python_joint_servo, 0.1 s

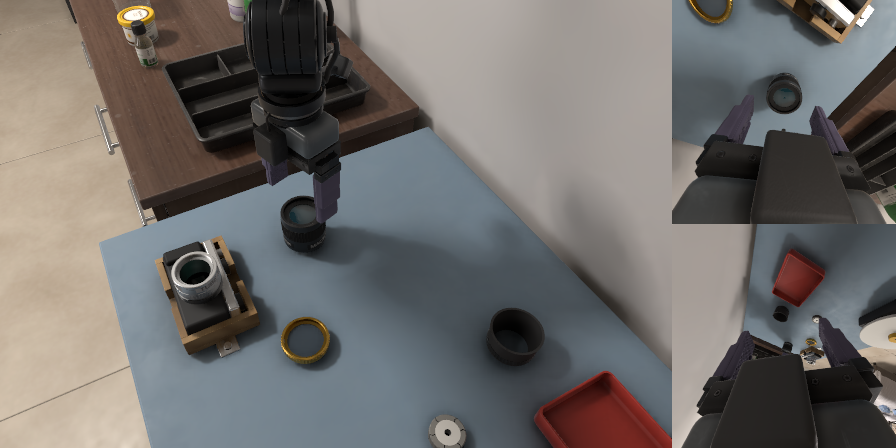R joints 46 39 -51 80 -72 -6 165, 529 -172 217, 7 53 -85, -78 -50 -37, 94. L joints 25 50 -51 96 -74 -37 -46, 369 307 95, 0 -1 -100, -31 95 -1, 82. Torso joints 590. Base. Camera 212 -117 552, 28 59 -76, 89 -45 -1
right.servo_j([0.799, 0.686, -0.898, 1.388, -1.253, -0.106, 2.884])
right.gripper.move(0.094)
left.servo_j([0.434, 0.879, -0.896, 1.674, -1.287, -0.644, -0.804])
left.gripper.move(0.082)
torso.move(0.590)
base.move(0.000, 0.000, 0.000)

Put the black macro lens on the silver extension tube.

right.servo_j([0.799, 0.687, -0.898, 1.389, -1.253, -0.106, 2.885])
left.servo_j([0.423, 0.876, -0.901, 1.667, -1.258, -0.655, -0.823])
left.gripper.move(0.076)
